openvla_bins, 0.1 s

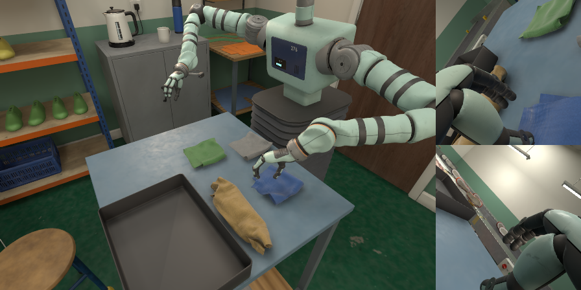R -183 -195 980, -20 98 5, -28 -1 -96, 50, tips 13 8 105, 18 70 105, 4 71 105. L 150 91 747, -14 78 61, 99 12 7, 42, tips 12 -12 104, 18 -67 107, 3 -66 105. Base. Camera 576, -1 -80 -60

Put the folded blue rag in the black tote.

128 128 128 128 128 128 156 128 128 128 128 128 128 128 128 128 127 128 125 128 133 139 138 128 127 128 128 128 128 128 128 128 128 128 128
